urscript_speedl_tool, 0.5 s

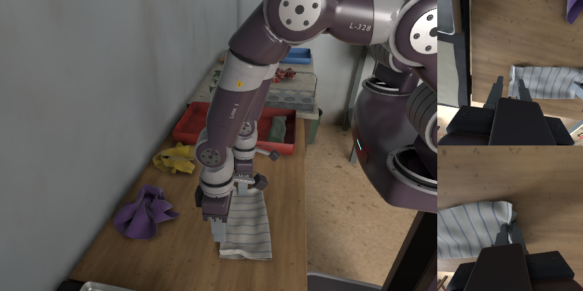R 63 626 713, -1 100 -7, 3 7 100, 12. L -3 535 473, 5 100 -1, 17 0 99, 31. Base. Camera 1419, -1 55 84, 100 2 0

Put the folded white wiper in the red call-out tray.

speedl(in_tool([0.001, -0.011, 0.001, 0.00, 0.00, 0.00]), a=5) # right
rq_move(238) # right
speedl(in_tool([-0.001, 0.001, 0.000, 0.00, 0.00, 0.00]), a=5) # left
rq_move(172) # left
set_base([0.000, 0.000, 0.000])
